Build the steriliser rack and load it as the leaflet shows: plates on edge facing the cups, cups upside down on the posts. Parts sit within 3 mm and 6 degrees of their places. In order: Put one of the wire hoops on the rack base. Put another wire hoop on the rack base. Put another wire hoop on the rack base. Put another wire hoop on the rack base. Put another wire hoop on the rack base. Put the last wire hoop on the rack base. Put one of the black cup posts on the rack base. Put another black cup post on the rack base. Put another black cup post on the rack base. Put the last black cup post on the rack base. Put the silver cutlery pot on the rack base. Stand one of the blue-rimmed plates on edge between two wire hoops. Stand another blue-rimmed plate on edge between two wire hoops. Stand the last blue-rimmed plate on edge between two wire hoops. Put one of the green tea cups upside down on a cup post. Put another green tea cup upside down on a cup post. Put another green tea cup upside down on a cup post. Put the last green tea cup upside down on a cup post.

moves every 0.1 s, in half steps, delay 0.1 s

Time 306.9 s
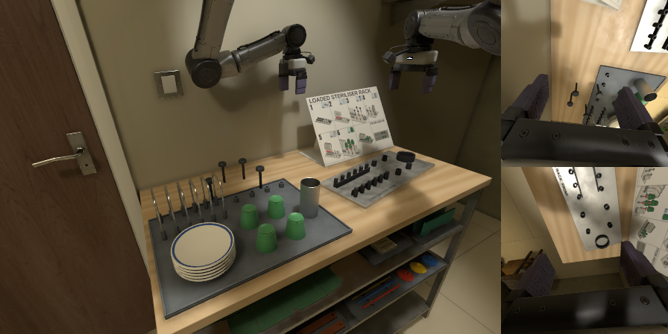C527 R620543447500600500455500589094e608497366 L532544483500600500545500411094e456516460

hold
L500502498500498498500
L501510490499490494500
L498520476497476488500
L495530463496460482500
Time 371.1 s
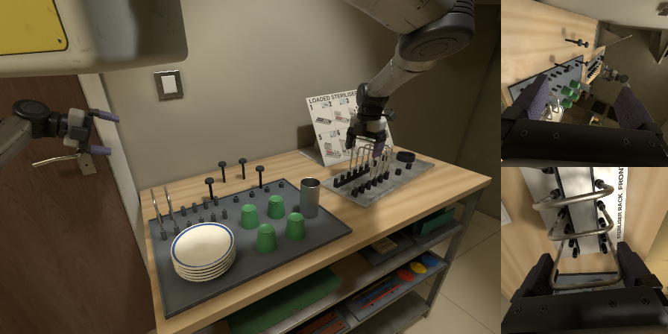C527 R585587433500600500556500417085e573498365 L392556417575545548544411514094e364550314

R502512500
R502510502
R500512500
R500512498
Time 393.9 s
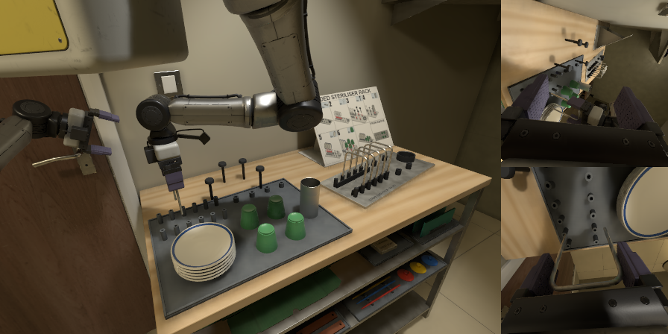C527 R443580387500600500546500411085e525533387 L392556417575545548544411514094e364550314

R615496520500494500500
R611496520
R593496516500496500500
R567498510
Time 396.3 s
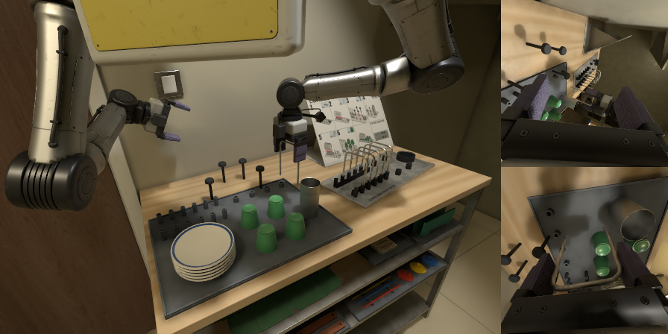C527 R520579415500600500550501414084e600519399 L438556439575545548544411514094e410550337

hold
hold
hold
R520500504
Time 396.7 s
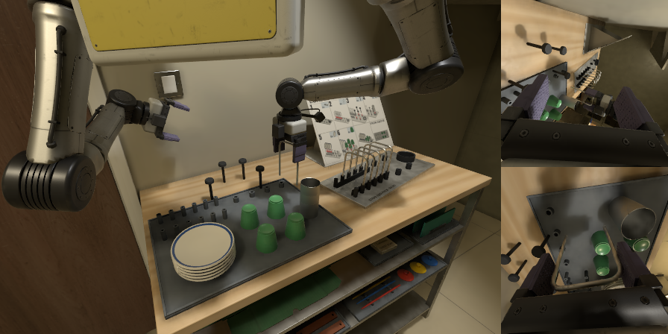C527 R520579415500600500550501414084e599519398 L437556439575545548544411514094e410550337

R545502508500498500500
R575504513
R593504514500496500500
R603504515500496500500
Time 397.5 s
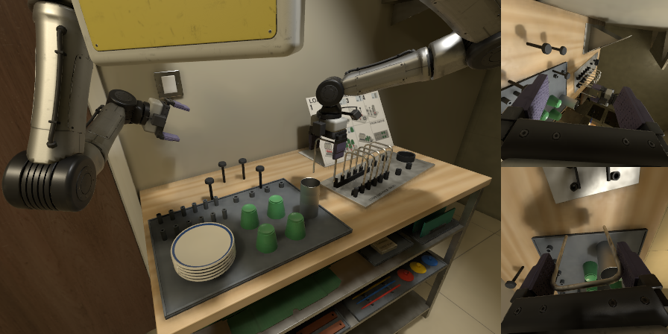C527 R552580420499600500554501416084e617505383 L438556439575545548544411514094e410550337

R597512517500496498500
R567526510
R536536505
R510528501
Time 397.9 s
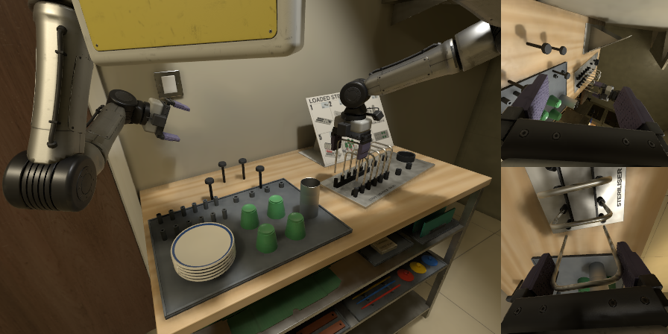C527 R569584423500600500556500417084e623499375 L438556439575545548544411514094e410550337

hold
hold
hold
R502500502500504502500
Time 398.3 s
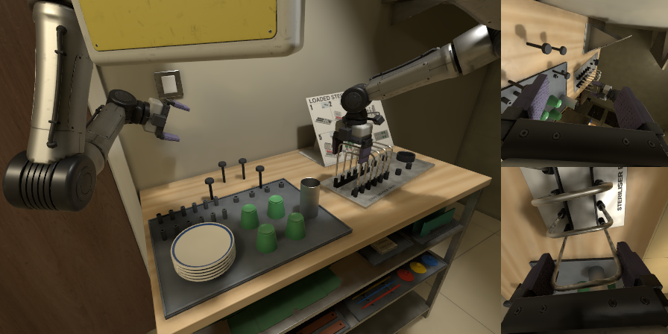C527 R570587423500600500556500417084e622500375 L438556439575545548544411514094e410550337

R504500502498508504500
R504504502498512504500
R502508502498510502500
R500508500
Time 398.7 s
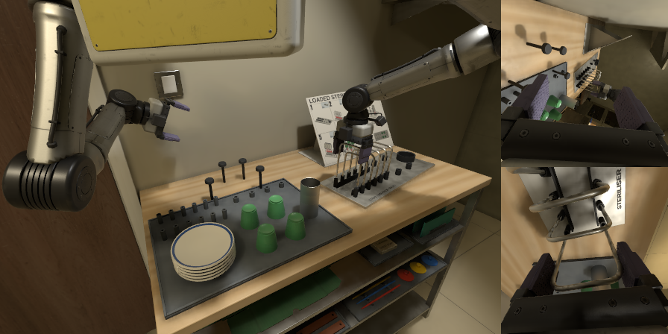C527 R570587423498600499551500414084e622500375 L438556439575545548544411514094e410550337

R500504500500502500500
hold
hold
hold
R500504500
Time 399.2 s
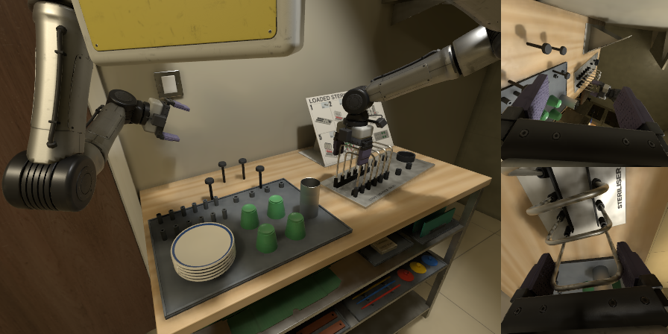C527 R570588423498600499549500413084e622500375 L438556439575545548544411514094e410550337

R500508500
R500512500
R500512500
R500512500
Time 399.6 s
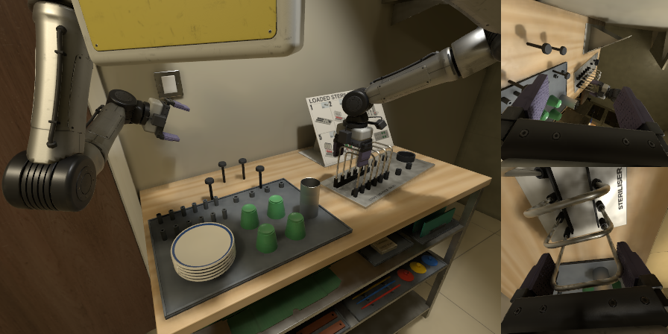C527 R571590423498600499549500413084e622501375 L438556439575545548544411514094e410550337

R500510500
R500510500
R500510500
R500510500
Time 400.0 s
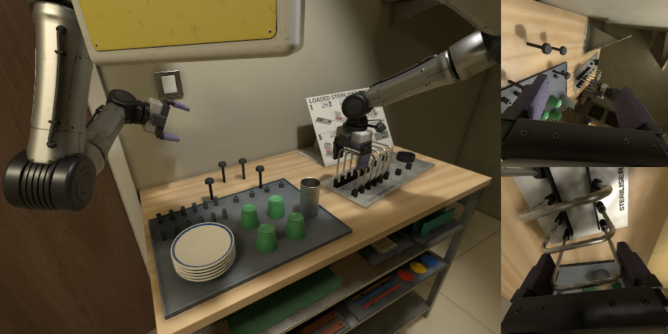C527 R570592423498600499549500413084e621502375 L438556439575545548544411514094e410550337

R500510500
R500512500e497500508
R500512500
R500510500
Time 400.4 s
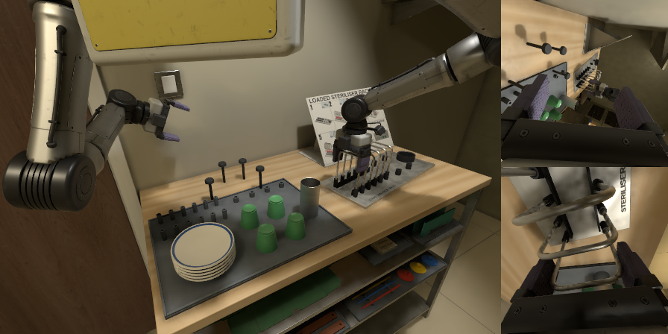C527 R570595423498600499549500413084e620503376 L438556439575545548544411514094e410550337

R500510500
R500512500
R500512500500498500500
R500508500
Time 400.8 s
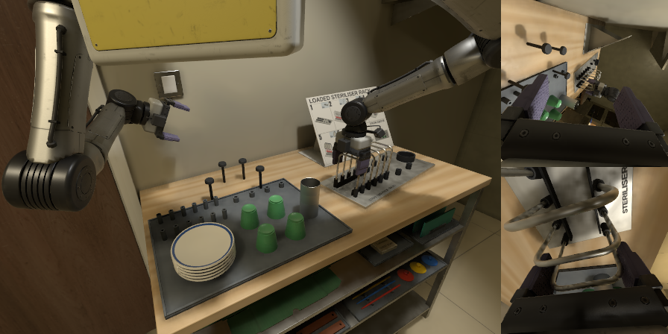C527 R570597423498600499549500413084e620504377 L438556439575545548544411514094e410550337

hold
hold
R500502500500498500510
hold
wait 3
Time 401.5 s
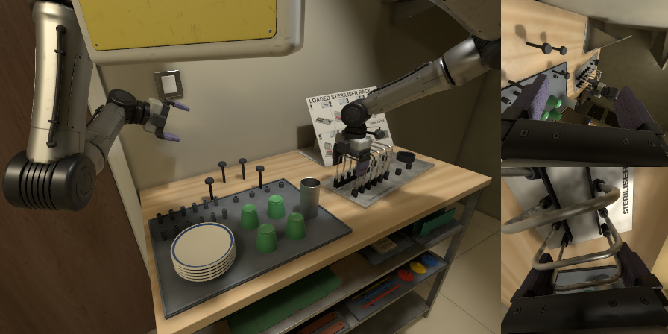C527 R570597423498600499549500413085e620505377 L438556439575545548544411514094e410549337

hold
hold
hold
R500476500
R500450500
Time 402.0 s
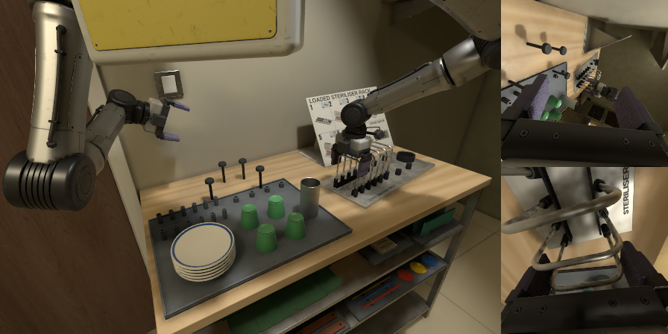C527 R570598423498600499550500413094e619505377 L438556439575545548544411514094e410550337

R500420502
R492408503500500500460
R457432508
R421470513
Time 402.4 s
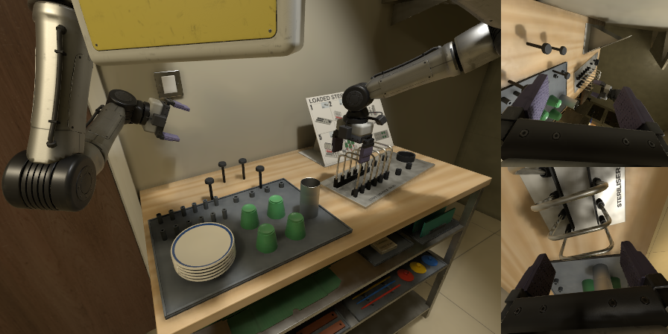C527 R570583424498600499550500413094e623498375 L438556439575545548544411514094e410549337

R394502518
R390518520e449548578
R392524520
R392526520500500498500
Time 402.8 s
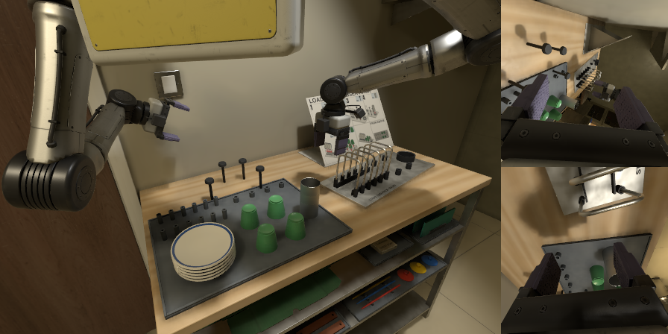C527 R551581427498600499550500413072e616504386 L438556439575545548544411514094e410550337

R392524520
R390524520
R392524520502500500500
R392526518
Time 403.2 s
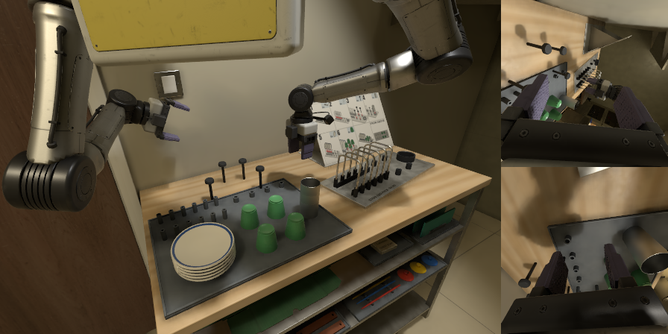C527 R529586431499600499550500413054e601515400 L438556439575545548544411514094e410550337

R392526518
R396524519
R412518516
R437512512
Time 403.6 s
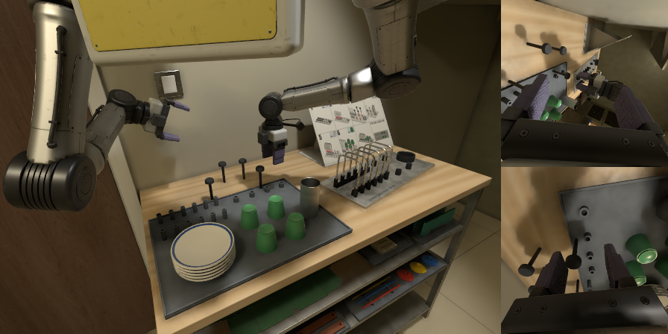C527 R507591435499600500550500413054e583524410 L438556439575545548544411514094e410550337

R467508507
hold
hold
hold
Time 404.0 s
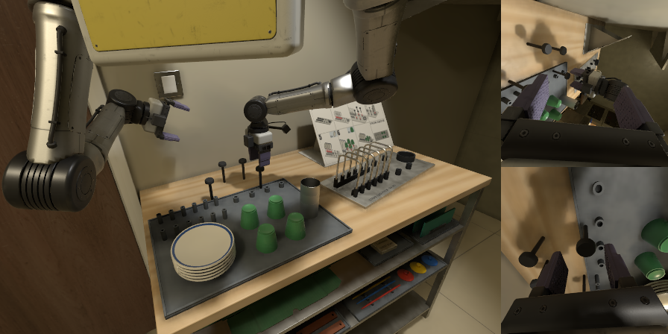C527 R498593436499600500550500413054e574527413 L438556439575545548544411514094e410550337

R500520498500500498500
R500542496
R501554494500500498500
R500548498e486512495
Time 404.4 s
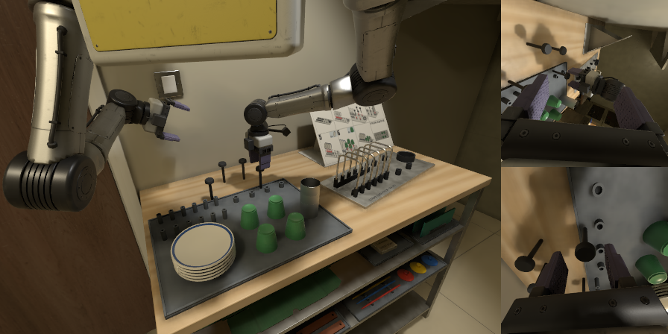C527 R499597436500600500550500413054e573529412 L438556439575545548544411514094e410550337

R500530500
hold
hold
R500500500500500500473
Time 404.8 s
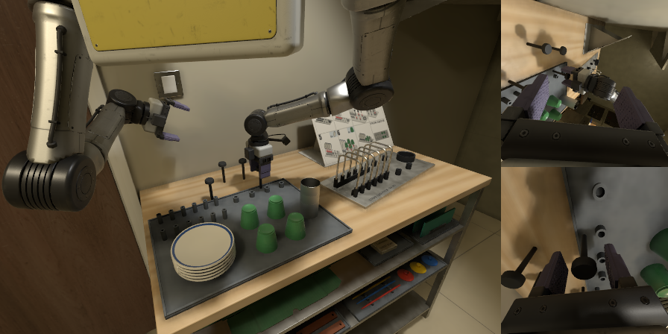C527 R498604436500600500550500413054e571530411 L438556439575545548544411514094e410550337

hold
hold
hold
hold
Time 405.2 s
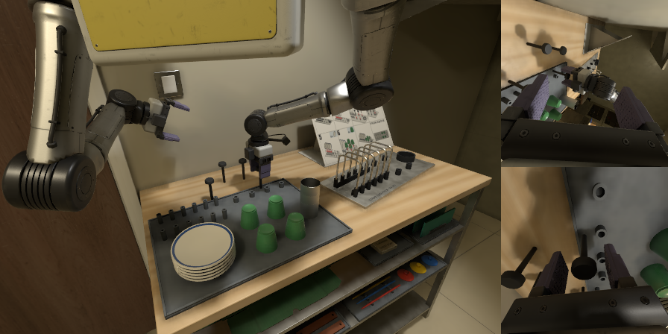C527 R498604436500600500550500413049e571530411 L438556439575545548544411514094e410550337

hold
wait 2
R502500500500500500496
hold
hold
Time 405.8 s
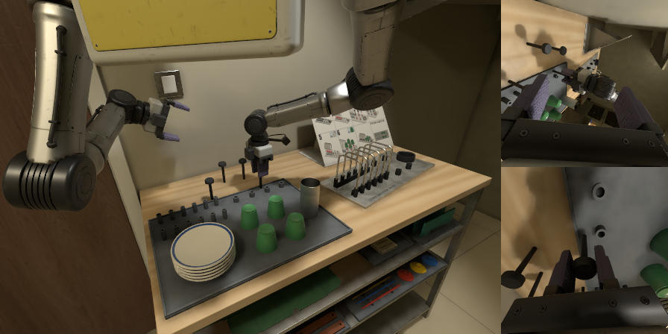C527 R498604436500600500550500413030e571530411 L438556439575545548544411514094e410550337

hold
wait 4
R498478500
R502456500
R520434504
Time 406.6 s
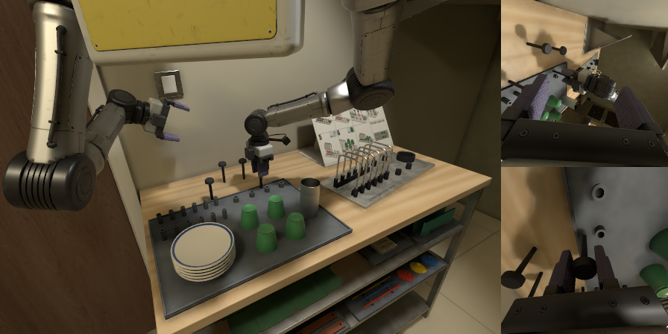C527 R499603436500600500550500413030e572530412 L438556439575545548544411514094e410550337

R542428504500500500500
R574434505
R600450507
R614462508
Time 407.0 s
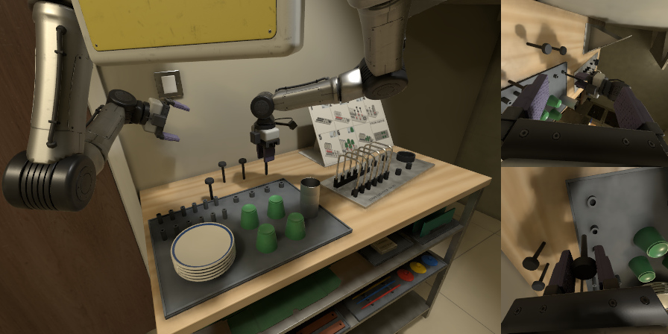C527 R506589437500600501550500413030e582523412 L437556439575545548544411514094e410550337

R614464510
R612462510
R612462510
R614462510
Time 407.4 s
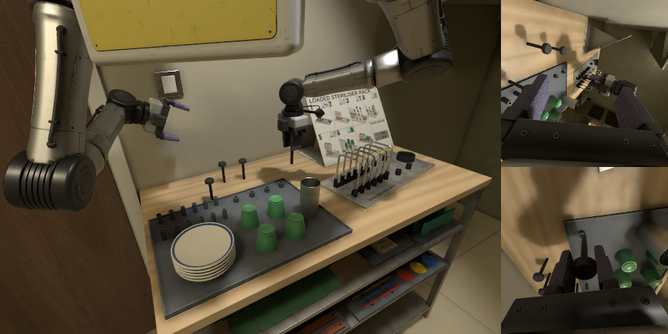C527 R529581439500600500550500413030e600513404 L438556439575545548544411514094e410550337

R614462510
R612462510
R612462508e553444447
R614462510e547444448
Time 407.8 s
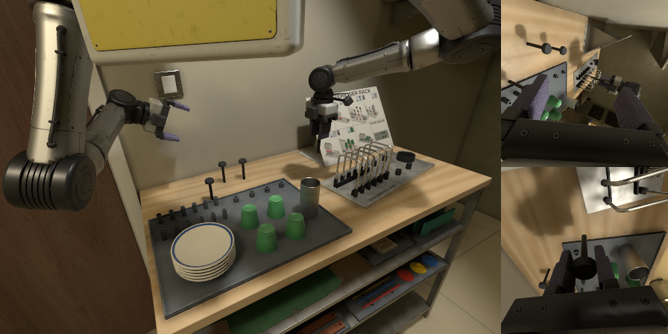C527 R552573441500600500550500413030e614502393 L438556439575545548544411514094e410550337

R614464510
R614474508
R616482511
R618492511
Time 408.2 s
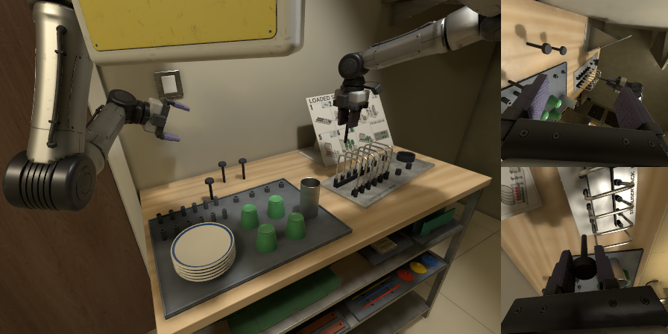C527 R576566443500600500550500413030e623492382 L438556439575545548544411514094e410550337

R620498511
R620500509
R620500511
R618502511500500500500
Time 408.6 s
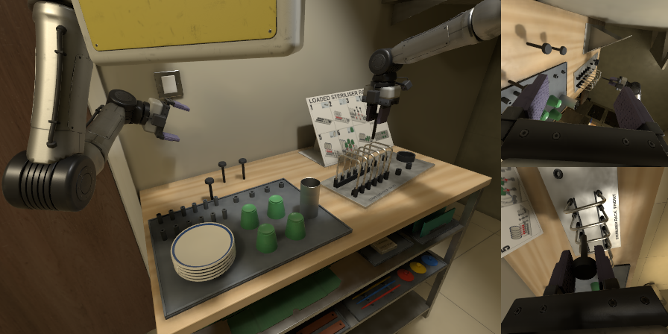C527 R600565445500600500550500413030e626488374 L438556439575545548544411514094e410550337

R614506510e502494496
R594524507e497502506
R568544506e493514515
R534558503e490524519
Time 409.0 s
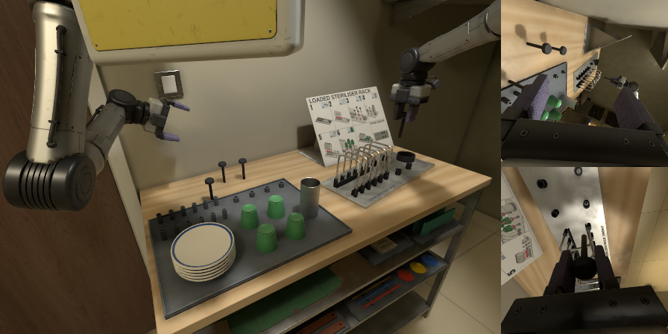C527 R623567447500600500550500413030e627487373 L438556439575545548544411514094e410549337

R512562501
R500560500
R498558500
R498558500
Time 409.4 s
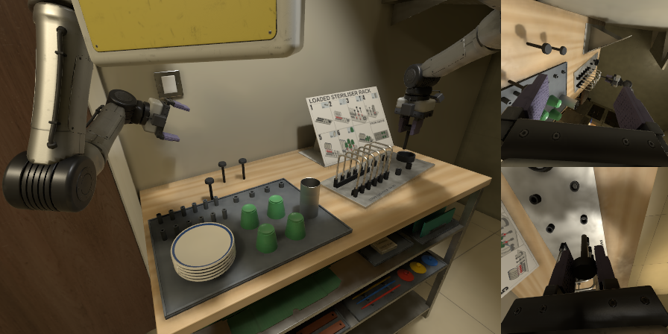C527 R628579447500600500550500413030e624492376 L438556439575545548544411514094e410550337

R500558500
R500556500
R498548502
R498528500
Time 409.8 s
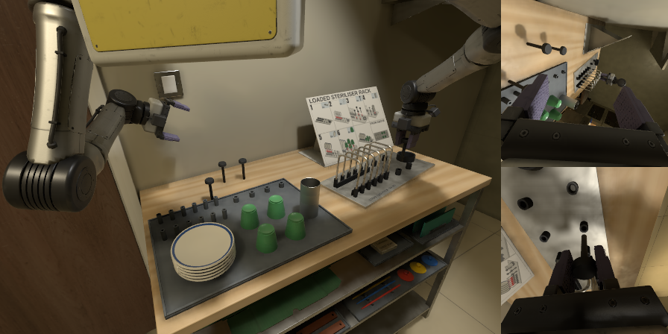C527 R627591447500600500550500413030e621499380 L438556439575545548544411514094e410550337

R500510500
hold
hold
hold
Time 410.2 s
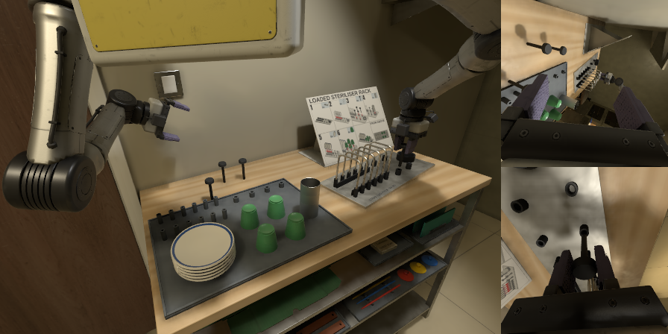C527 R627595447500600500550500413030e620501381 L438556439575545548544411514094e410550337

R500504502
R500510502498500498500
R500512502496500498500
R500512500
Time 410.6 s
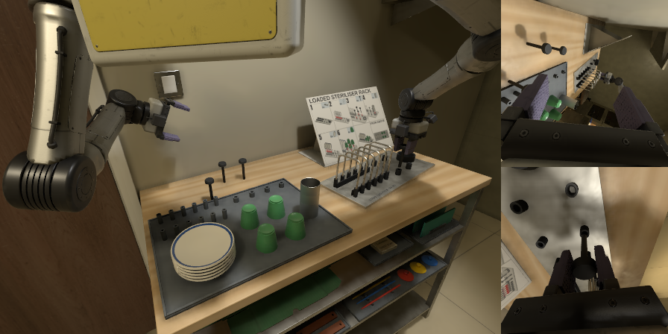C527 R627596448501600499550499413030e619502382 L438556439575545548544411514094e410550337

R502512500
R500512500
R500512500
R500512500
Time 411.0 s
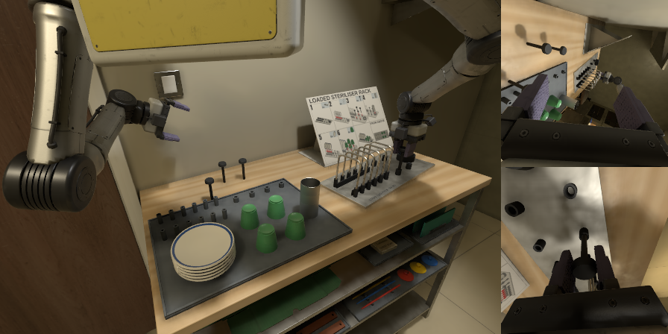C527 R627598448501600498550498413030e618503383 L438556439575545548544411514094e410550337

R500512500
R500512502
R500512502
R500512500
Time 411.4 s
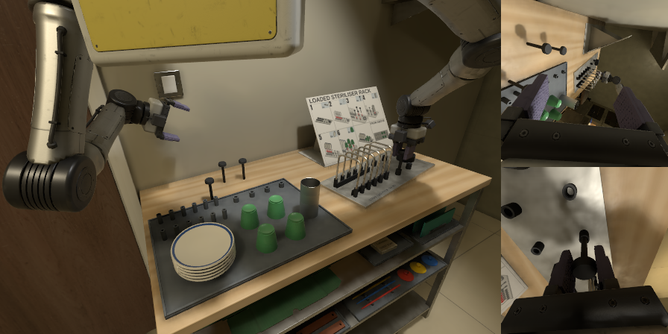C527 R627601448501600498550498413030e617505384 L438556439575545548544411514094e410550337

R500512500
R500512500
hold
hold
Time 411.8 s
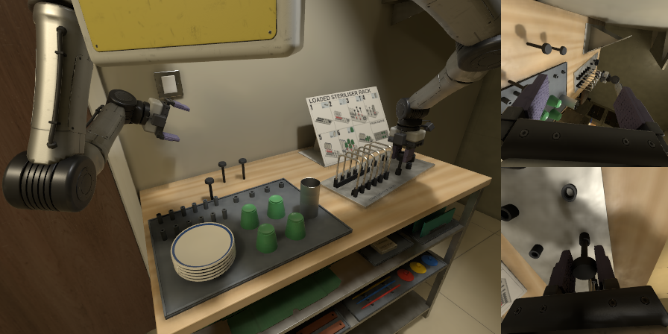C527 R627603448501600498549498413030e616506385 L438556439575545548544411514094e410550337

hold
R500502500
R500502500500500500524
hold
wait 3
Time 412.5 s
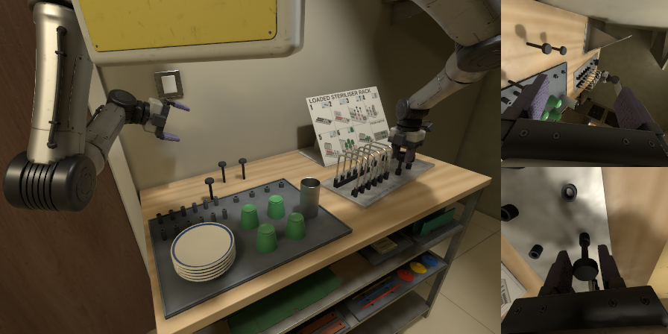C527 R627603448501600498550498413043e616507385 L438556439575545548544411514094e410550337

hold
hold
hold
hold
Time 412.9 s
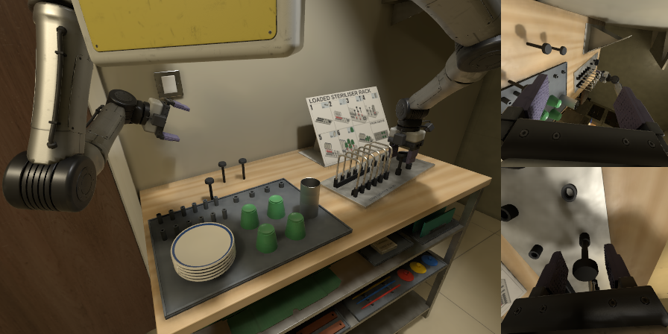C527 R627603448501600498550498413054e616507385 L438556439575545548544411514094e410550337

hold
hold
hold
R500476500e511478495
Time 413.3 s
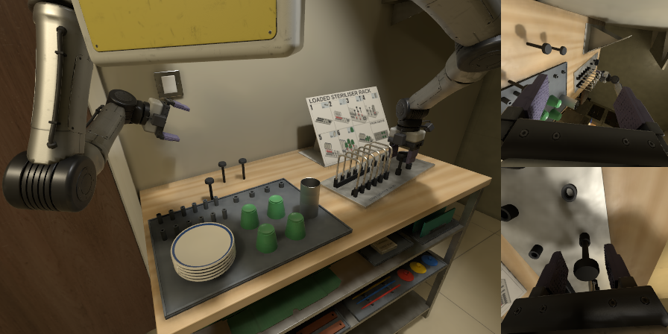C527 R627603448501600498550498413054e616507385 L438556439575545548544411514094e410550337

R498450500e523462490
R494420501
R480410500
R447416503
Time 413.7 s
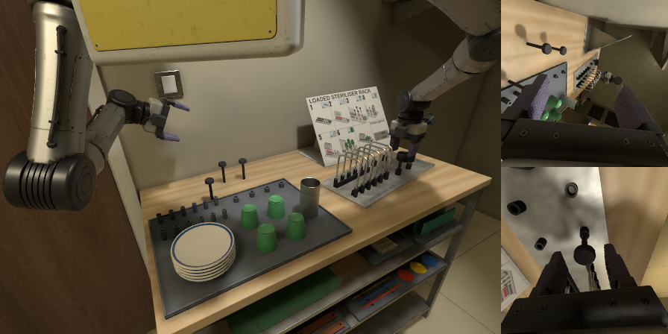C527 R627595448501600499550498413054e619500383 L438556439575545548544411514094e410550337

R417438507
R395466510
R389488510
R385500510
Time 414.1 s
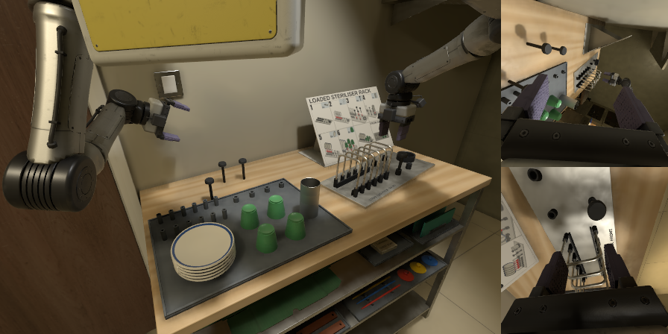C527 R612581449502600499549498413054e623494380 L438556439575545548544411514094e410550337

R385502508e483510535
R385502508
R387500510
R387504510
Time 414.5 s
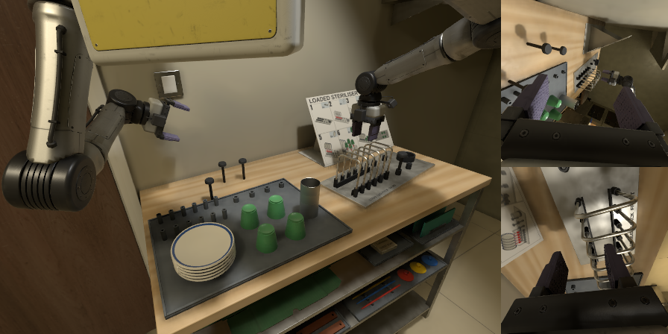C527 R589581451502600499549498413054e619496386 L438556439575545548544411514094e410549337

R387506510
R387512510
R387516508502500502500e455530552
R387518508
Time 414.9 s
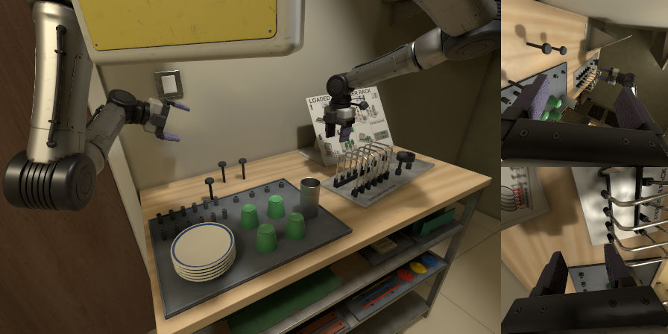C527 R566582452501600499549498413054e612502395 L438556439575545548544411514094e410549337

R389518510
R387518510
R389518510
R389516508
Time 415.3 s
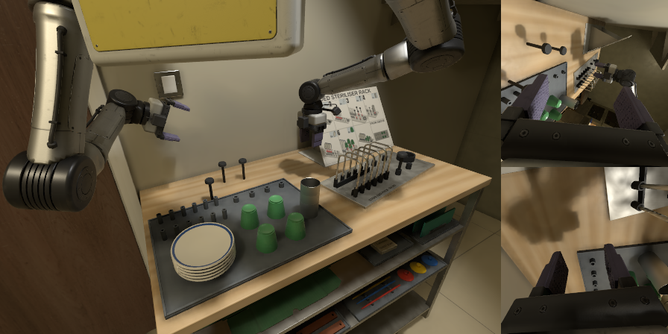C527 R543586454501600499549499413054e601509406 L438556439575545548544411514094e410550337

R389516508
R387516510
R387518510e414526542
R387518508e410524538
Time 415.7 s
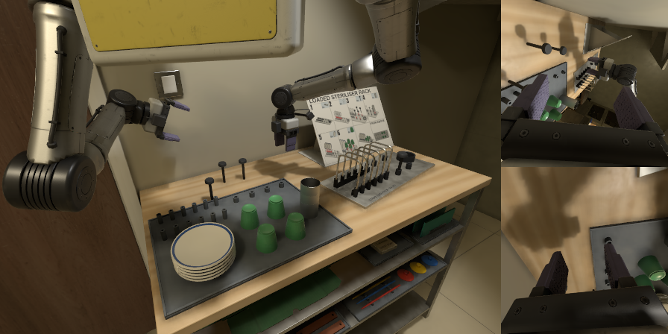C527 R520589456501600499549499413054e585516415 L438556439575545548544411514094e410550337

R389516508502500500500e409522532
R389516508
R393516508
R411514508
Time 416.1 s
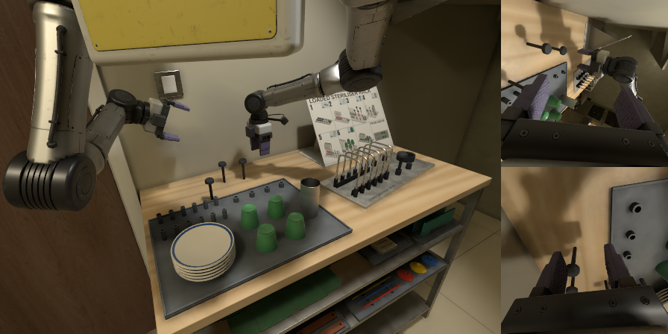C527 R497593458500600500549500413054e566521422 L438556439575545548544411514094e410550337

R435510506
R466506503
hold
hold
